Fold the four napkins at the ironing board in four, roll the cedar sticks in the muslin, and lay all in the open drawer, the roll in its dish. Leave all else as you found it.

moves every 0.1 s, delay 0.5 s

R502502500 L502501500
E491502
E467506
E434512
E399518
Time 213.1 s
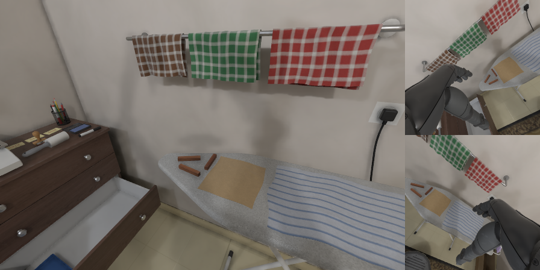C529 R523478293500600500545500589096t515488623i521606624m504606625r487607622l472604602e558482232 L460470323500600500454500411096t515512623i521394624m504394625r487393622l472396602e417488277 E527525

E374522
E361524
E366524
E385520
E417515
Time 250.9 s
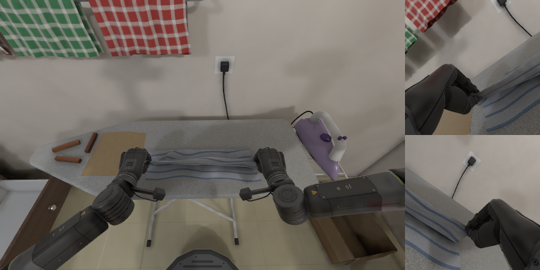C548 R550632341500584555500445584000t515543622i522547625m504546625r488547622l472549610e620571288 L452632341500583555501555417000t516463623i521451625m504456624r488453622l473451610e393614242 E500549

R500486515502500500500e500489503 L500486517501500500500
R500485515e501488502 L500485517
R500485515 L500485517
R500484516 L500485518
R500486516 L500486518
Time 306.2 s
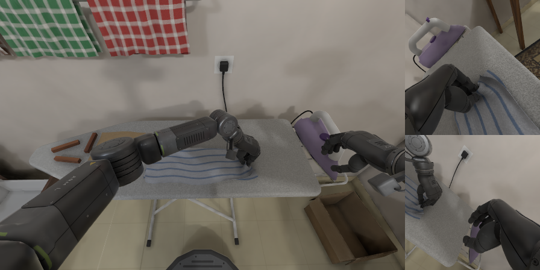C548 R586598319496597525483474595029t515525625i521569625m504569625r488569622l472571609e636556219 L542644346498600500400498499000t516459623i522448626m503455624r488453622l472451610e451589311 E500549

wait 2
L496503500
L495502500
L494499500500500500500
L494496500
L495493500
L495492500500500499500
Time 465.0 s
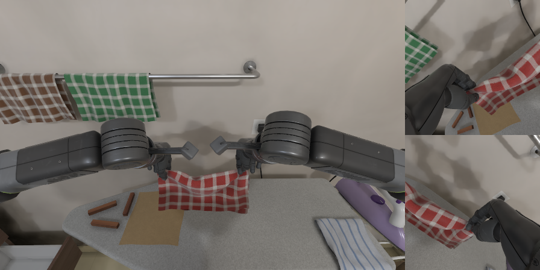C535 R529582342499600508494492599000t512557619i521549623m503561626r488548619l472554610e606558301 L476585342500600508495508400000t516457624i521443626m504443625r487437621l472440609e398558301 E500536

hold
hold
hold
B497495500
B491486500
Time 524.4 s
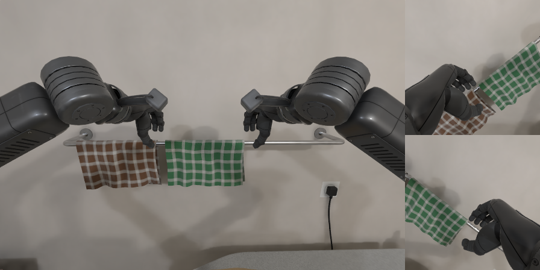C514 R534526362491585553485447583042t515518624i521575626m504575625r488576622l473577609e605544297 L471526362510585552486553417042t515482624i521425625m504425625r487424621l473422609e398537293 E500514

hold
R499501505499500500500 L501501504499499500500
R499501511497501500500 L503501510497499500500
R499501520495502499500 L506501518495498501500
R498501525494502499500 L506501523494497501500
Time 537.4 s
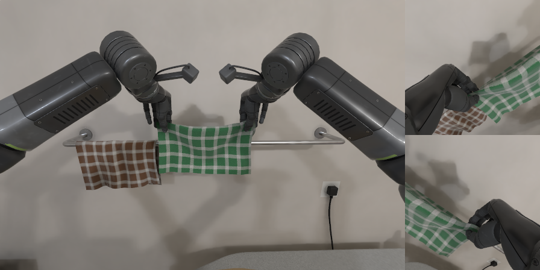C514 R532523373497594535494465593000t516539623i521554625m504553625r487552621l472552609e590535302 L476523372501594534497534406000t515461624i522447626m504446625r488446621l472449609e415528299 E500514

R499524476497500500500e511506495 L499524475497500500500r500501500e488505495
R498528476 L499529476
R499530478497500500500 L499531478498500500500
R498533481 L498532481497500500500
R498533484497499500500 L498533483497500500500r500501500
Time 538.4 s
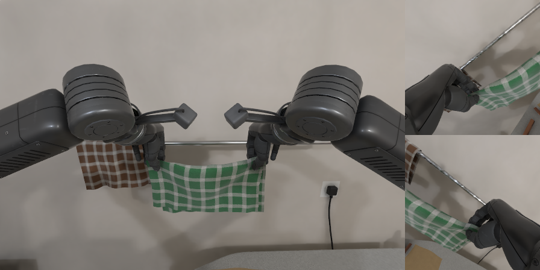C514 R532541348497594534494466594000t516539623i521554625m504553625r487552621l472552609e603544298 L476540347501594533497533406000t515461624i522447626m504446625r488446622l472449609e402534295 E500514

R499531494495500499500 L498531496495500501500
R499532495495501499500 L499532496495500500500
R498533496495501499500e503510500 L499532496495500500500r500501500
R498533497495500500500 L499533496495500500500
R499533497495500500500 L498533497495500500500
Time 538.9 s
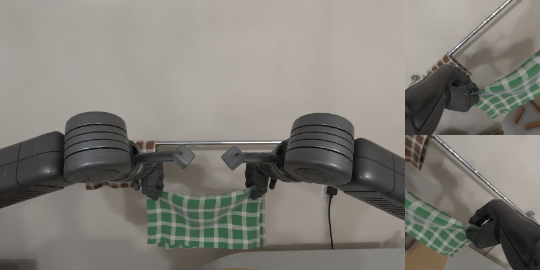C514 R531556343497596527493472596000t516539623i521554625m504553625r487552621l472552609e605551298 L475556342501596527497527404000t515461624i522447626m504446625r488447622l472449609e398541295 E500514

R499534497495500500500 L499534497495500500500
R499534497496501500500 L499533498496500500500r500501500
R499533498496501500500 L499533498496501500500
R499529499496500500500 L499530498496500500500e496509499
R499523499497500500500 L499524499497500500500e500506500
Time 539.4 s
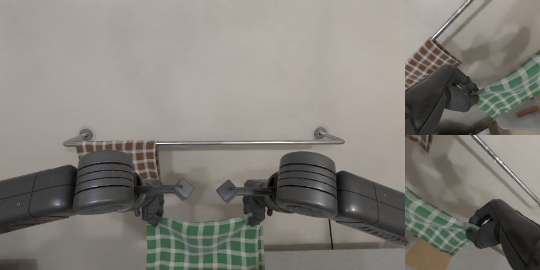C514 R530572341499598519494481598000t516539623i521554625m504553625r487552621l472552609e607558298 L474572340501598518497518402000t515461624i522447626m504446625r488448622l472449609e396548296 E500514

R499517499498500500500 L499517499498500501500r500501500
R499510499
L500503499500500500500
hold
Lr500501500
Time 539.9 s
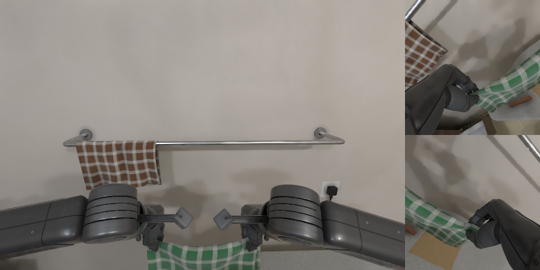C514 R530589340499599511494489599000t516539623i521554625m504553625r487552621l472552609e607566298 L474589339501599510496510401000t515461624i522447626m504446625r488449622l472449609e395556296 E500514

hold
hold
hold
R501500500 L500501500
Lr500501500
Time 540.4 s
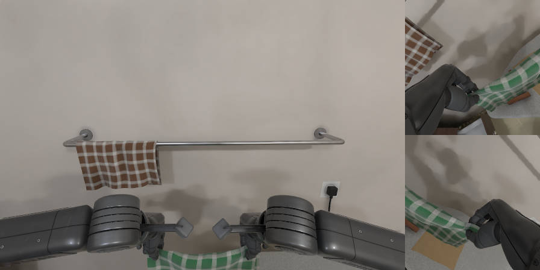C514 R529594340499600509494491599000t516539623i521554625m504553625r487552621l472552609e607569298 L474593339500600508496508400000t515461624i522447626m504446625r488450622l472449609e395558296 E500514

hold
hold
E500501
E500516
Lr500501500 E500545
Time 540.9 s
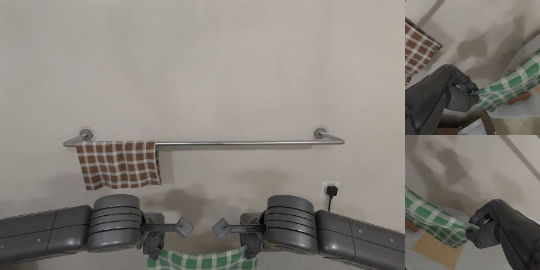C514 R530594340499600509494491599000t516539623i521554625m504553625r487552621l472552609e607569298 L474593340500600508496508400000t515461624i522447626m504446625r488451622l472449609e395558296 E500514

E500579
E500604
E500611
E500597
E500564
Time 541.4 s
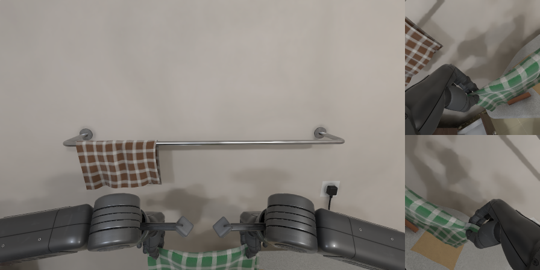C515 R530593340499600509494491599000t516539623i521554625m504553625r487552621l472552609e608568298 L474593340500600508496508400000t515461624i522447626m504446625r488452622l472449609e395558296 E500515

Lr500501500
hold
hold
hold
hold
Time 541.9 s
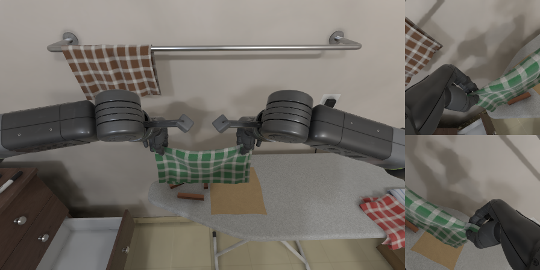C542 R529584344499600509494491599000t516539623i521554625m504553625r487552621l472552609e607559302 L473583343500600508497508400000t515461624i522447626m504446625r488452622l472449609e395548299 E500542

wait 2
B499496500
B496489500
B492480501
B489471501
B486462501
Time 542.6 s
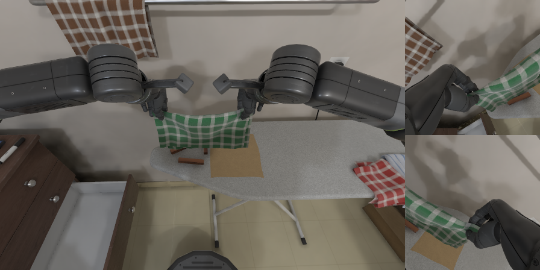C548 R529582346499600509494491599000t516539623i521554625m504553625r487552621l472552609e607557303 L473581345500600508497508400000t515461624i522447626m504446625r488453622l472449609e395546301 E500549

B484455502
R502501499500500500500 B482449502
B480444502
B478440502
B477437503
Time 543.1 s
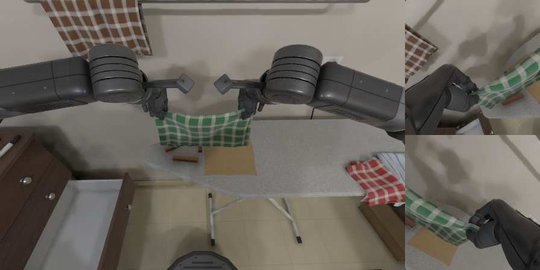C548 R530582345499600509494491599000t516539623i521554625m504553625r487552621l472552609e608557303 L474582344501600508497508400000t515461624i522447626m504446625r488453622l472449609e395546301 E500549

B476434503
R503501498 B476434502
B476433502
B477436502
B478438502
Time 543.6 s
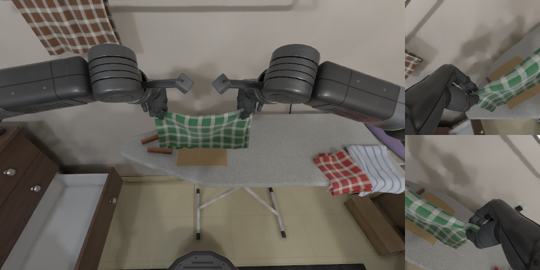C548 R529582345499600509494491599000t516539623i521554625m504553625r487552621l472552609e604557304 L473581345501600508497508400000t515461624i522447626m504446625r488453622l472449609e392546302 E500549

B479443502
B481448502
B484455502
B486462501
B489469501
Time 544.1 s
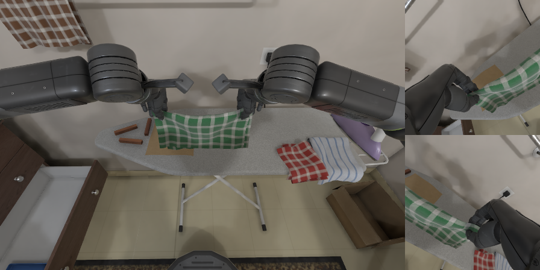C548 R529582346499600509494491599000t516539623i521554625m504553625r487552621l472552609e603557305 L473581345500600508497508400000t515461624i522447626m504446625r488453622l472449609e391546302 E500549

B492478501
B495487501
hold
hold
hold
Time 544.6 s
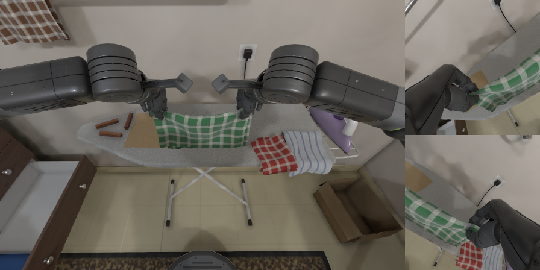C548 R529582346499600509494491599000t516539623i521554625m504553625r487552621l472552609e604557305 L473581345500600508497508400000t515461624i522447626m504446625r488453622l472449609e392546302 E500549

hold
hold
hold
hold
hold
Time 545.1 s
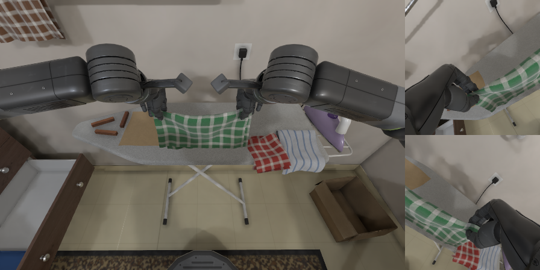C548 R529582346499600509494491599000t516539623i521554625m504553625r487552621l472552609e607557304 L473581345500600508497508400000t515461624i522447626m504446625r488453622l472449609e394546301 E500549

hold
hold
hold
hold
hold
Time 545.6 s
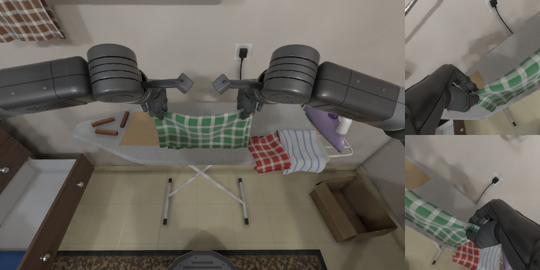C548 R529582346499600509494491599000t516539623i521554625m504553625r487552621l472552609e607557304 L473581345500600508497508400000t515461624i522447626m504446625r488453622l472449609e394546301 E500549

hold
R501505497 L501505498
R501510496499500500500 L501510497
R503516495 L502517496499500500500
R503520495499500500500 L503521496498500500500
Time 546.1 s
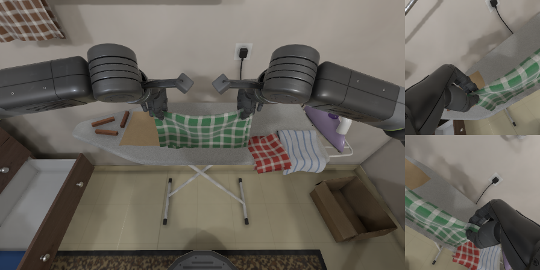C548 R529582346499600509494491599000t516539623i521554625m504553625r487552621l472552609e607557303 L473581345500600508497508400000t515461624i522447626m504446625r488453622l472449609e395546301 E500549

R504524495498500500500 L504525496498501500500
R504525495498500500500 L504527496498501500500
R504526496498501500500 L503527497498501500500
R503526497498501499500 L503527497
R502526498498500499500 L502527498498500500500e502509501
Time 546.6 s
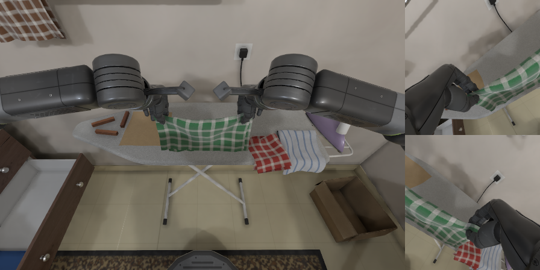C548 R530586344499600508494492600000t516539623i521554625m504553625r487552621l472552609e608559303 L474586344500600507497507400000t515461624i522447626m504446625r488453622l472449609e395548301 E500549

R502525498498500500500 L502526498498500500500e504506502
R502525498498500500500e502507496 L502525499498500500500e502508502
R502525499497500500500 L501525499498501500500
R501523500497500500500 L501524501498501500500
R500525502497500500500 L499526502497500500500
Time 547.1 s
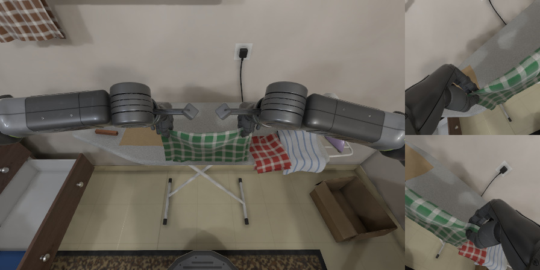C548 R532599343500600504495496600000t516539623i521554625m504553625r487552621l472552609e610565300 L476599343500600504495504400000t515461624i522447626m504446625r488453622l472449609e396555302 E500549

R500524506497500500500 L500524506497500500500
R500523511496500500500 L500523511496500500500
R500522516496501499500 L500523516496500500500
R500521519496500499500 L500521518495500501500
R500519520495500500500 L500519519495500501500
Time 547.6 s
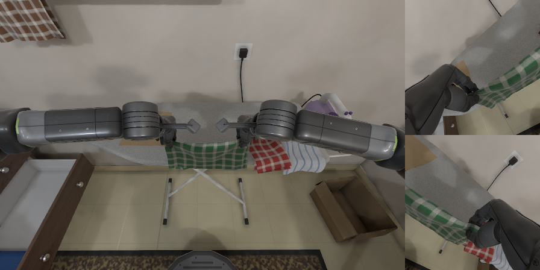C548 R533611343500600499495501600000t516539623i521554625m504553625r487552621l472552609e611570298 L476612343500600500495500400000t515461624i522447626m504446625r488453622l472449609e397560302 E500549

R500516520495500500500 L500515520495500500500e511500507
R500513522495500500500 L500513522495500500500e510498507
R500512524495500500500 L500512524496500500500
R500512524495500500500e486497511 L500512523496500500500
R500513523495500500500 L500512522495500500500
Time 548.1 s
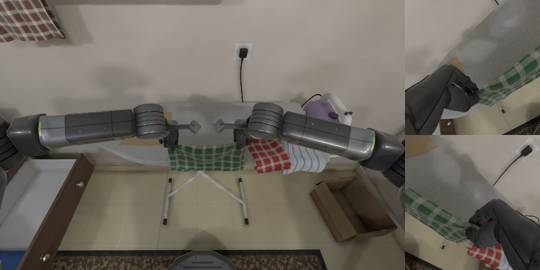C548 R533622350501600492495508600000t516539623i521554625m504553625r487552621l472552609e608574299 L476623350499600492495492400000t515461624i522447626m504446625r488453622l472449609e399566303 E500549

R500514522495500500500 L500513521494500500500
R500516519494500500500 L501516518494500500500
R500520516493500500500 L500519516493500501500
R500522514493500499500 L500521514493500501500
R500522512493500499500 L500521511493500500500
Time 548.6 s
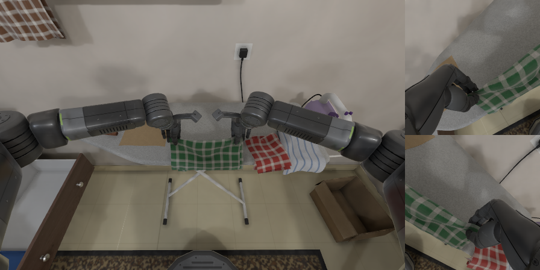C548 R533629361501598482495518598000t516539623i521554625m504553625r487552621l472552609e602575303 L476629361499598483495483402000t515461624i522447626m504446625r488453622l472449609e405567307 E500549

R500520509493500500500 L500520508493500500500
R500517506494501500500 L499516505494500500500
R500513503496500500500 L500512503496500501500
L500507501
hold
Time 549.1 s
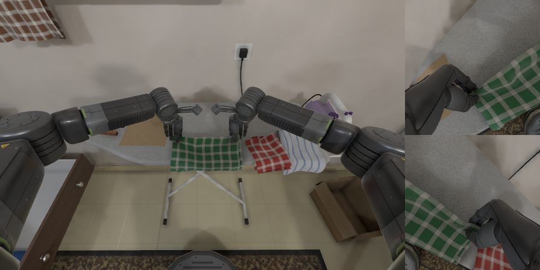C548 R533638370502595470495530595000t516539623i521554625m504553625r487552621l472552609e593577307 L477638370498595470495470405000t515461624i522447626m504446625r488453622l472449609e414570310 E500549

R500500499
hold
hold
hold
R500500500t500499500i500501500m500502500r500503500l500504501
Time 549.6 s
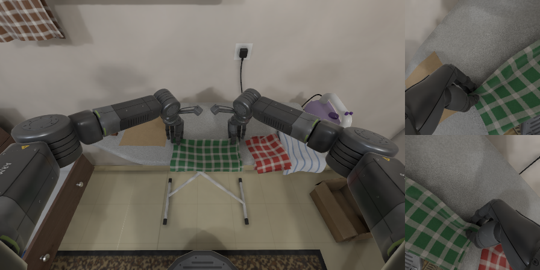C548 R533644372502593462495538593000t516539623i521554625m504553625r487552621l472552609e586580309 L477644372498593463495463407000t515461624i522447626m504446625r488453622l472449609e421574312 E500549

R500499500500501499500t499492501i500509500m500509500r500509501l499510501
R500499501t499487501i500514500m500513500r501511500l500517500
R500499501t499487501i500513500m500513500r500514500l500513500
R500499500t500492501i500508501
Rl500505499
R500499499
hold
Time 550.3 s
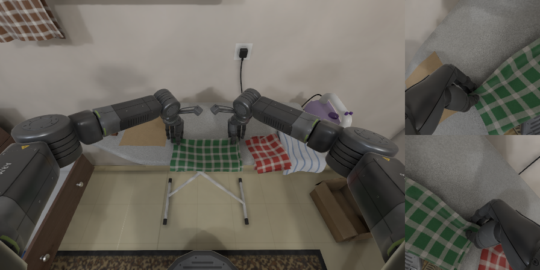C548 R533644372502593463496537593003t516537623i521555625m504556625r487555621l472556610e586580309 L476644372498593463495463407000t515461624i522447626m504446625r488453622l472449609e421574312 E500549

hold
hold
hold
R500495500501500500500t500499500i500501500m500502501r500501500l500501500
R500489500503500500500t500494500i500506500m500507501r500506500l500506500
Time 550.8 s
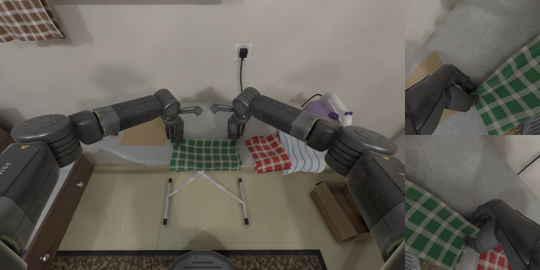C548 R533643373502593463496537593029t515525625i521569626m504568625r487569621l472570609e586579310 L476644372498593463495463407000t515461624i522447626m504446625r488453622l472449609e421574312 E500549

R500483500506499501500m500506500
R500480498508499501500
R499478497510498501500e517489496
R499478494511498501500m500501500
R499480491512497501500
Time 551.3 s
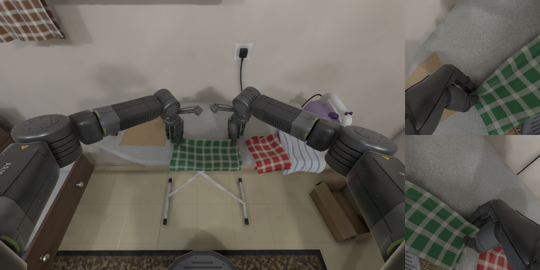C548 R533642373502593463496537593029t515525625i521569626m504569625r487570621l472572609e586579310 L476644372498593463495463407000t515461624i522447626m504446625r488453622l472449609e421574312 E500549

R498481488513497501500
R498483486513497501500
R498486483513497501500
R498489482512498502500
R498493481510498502500
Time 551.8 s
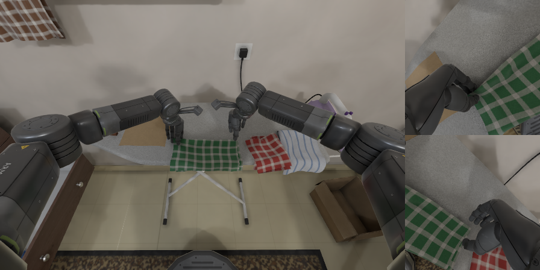C548 R533632373502597477493523597041t515519625i521575626m504575625r487575621l472577609e593575308 L476644372498593463495463407000t515461624i522447626m504446625r488453622l472449609e421574312 E500549

R499496484508498501500
R499498488506498500500
R499500493
hold
hold
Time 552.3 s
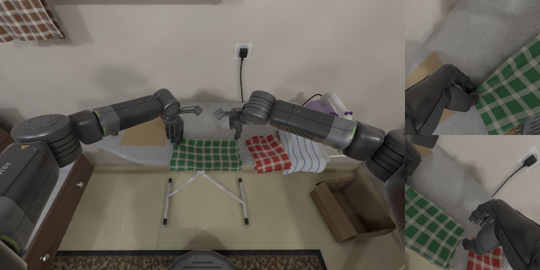C548 R532624367500600500488500599041t515519625i521575626m504575625r487575621l472577609e603575302 L476644372498593463495463407000t515461624i522447626m504446625r488453622l472449609e421574312 E500549

hold
R499501496502500501500t500495500i500505500m500505500r500505500l501504500
R498501492505499501500t500489500i500511500m500510500r500511500l500510501
R497501487508497502500t500484500i500515500m500515500r500515500l501512500
R495501483511496502500t500484500i500515500m500515500r500516500l500512498e509504490
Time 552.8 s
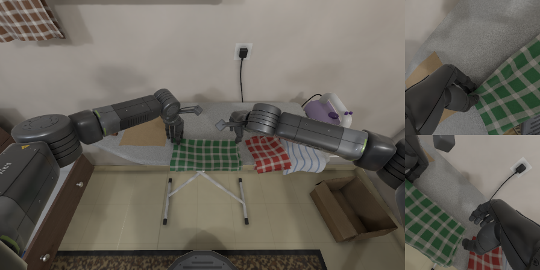C548 R531623363499600508486492599041t515519625i521575626m504575625r487575621l472577609e607576299 L476644372498593463495463407000t515461624i522447626m504446625r488453622l472449609e421574312 E500549

R493501481513496502500
R490502479514496503500l499506498
R489502479514495503500
R488502479514495503500l500502499
R487502481514495503500
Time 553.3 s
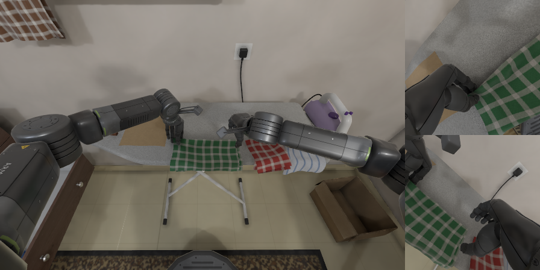C548 R531623360496599516484484597066t515507625i521587626m504587625r487588622l473589609e609578297 L476644372498593463495463407000t515461624i522447626m504446625r488453622l472449609e421574312 E500549

R487502482515495504500
R486502482515495504500
R485503482515496504500
R483505482514496504500e495518490
R482507483514497505500e492519491
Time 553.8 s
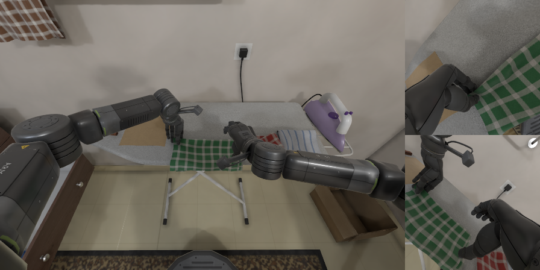C548 R525623351490592539478460589081t515499625i521594626m504594625r487596621l472595607e613584290 L476644372498593463495463407000t515461624i522447626m504446625r488453622l472449609e421574312 E500549

R480510483515497505500e489522490
R478514482515497505500e486526489
R476518482515497505500e482527490
R474520484515497506500
R472522485514496506500
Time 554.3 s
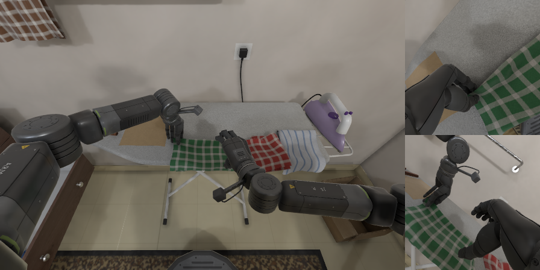C548 R518623343480578559476437574081t515499625i521594626m504595625r487596621l473593608e612594283 L476644372498593463495463407000t515461624i522447626m504446625r488453622l472449609e421574312 E500549

R471523487514496505500
R471525490515497505500
R471526493515497505500e465520501
R470528497513498505500e461517504
R470529501512499505500
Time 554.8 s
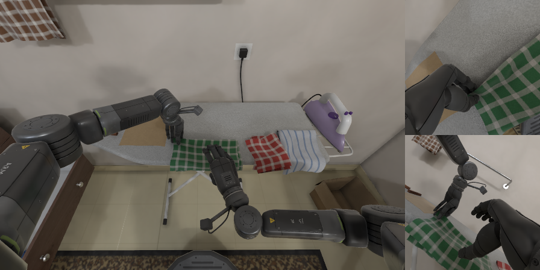C548 R506630335470558575480419554081t515499625i521594626m504595625r487596621l473593608e604607278 L476644372498593463495463407000t515461624i522447626m504446625r488453622l472449609e421574312 E500549

R470532505511500505500
R473531508509500504500
R478527508507500503500
R485520506505500502500
R493512503
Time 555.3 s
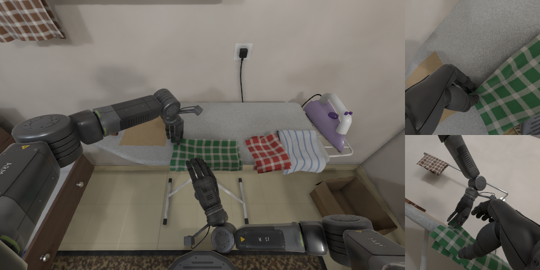C548 R490643332461535585485406532081t515499625i521594626m504595625r487596621l473593608e587618276 L476644372498593463495463407000t515461624i522447626m504446625r488453622l472449609e421574312 E500549

R498505501
hold
hold
R501501500
hold
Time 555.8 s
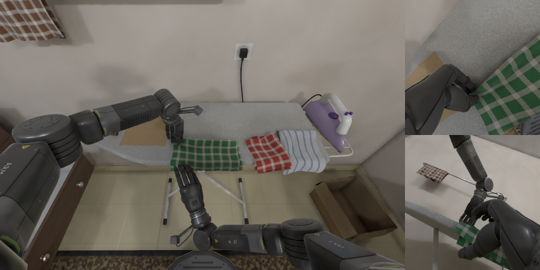C548 R479654336459520589492402519081t515499625i521594626m504595625r487596621l473593608e565624276 L477644372498593463495463407000t515461624i522447626m504446625r488453622l472449609e421574312 E500549

hold
R501501500
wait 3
R500502502
R500502504
R499502508
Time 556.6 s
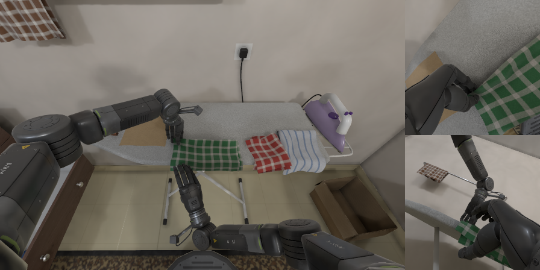C548 R479655336459521589491402519081t515499625i521594626m504595625r487596621l473593608e563625276 L477644372498593463495463407000t515461624i522447626m504446625r488453622l472449609e421574312 E500549

R499502510
R500502512
R500502513
R500502515
R500501516
R501501517
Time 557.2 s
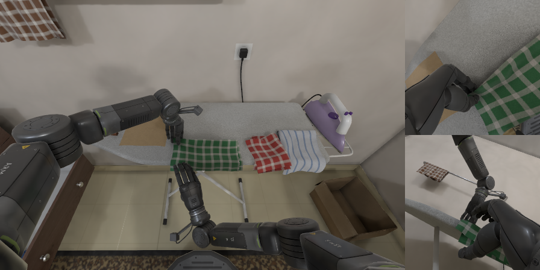C548 R479655339459521589491402519081t515499625i521594626m504595625r487596621l473593608e562624276 L477644372498593463495463407000t515461624i522447626m504446625r488453622l472449609e421574312 E500549

R500500516
R500500514
R501500511
R501498507
R501495504
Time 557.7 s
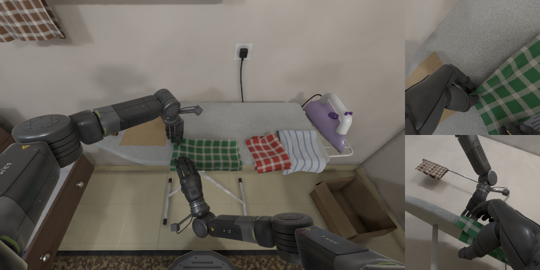C548 R479656346459521589491402519081t515499625i521594626m504595625r487596621l473593608e559623279 L477644372498593463495463407000t515461624i522447626m504446625r488453622l472449609e421574312 E500549

R500489502
R501486500
R501486497501499500500
R501489493
R500491490
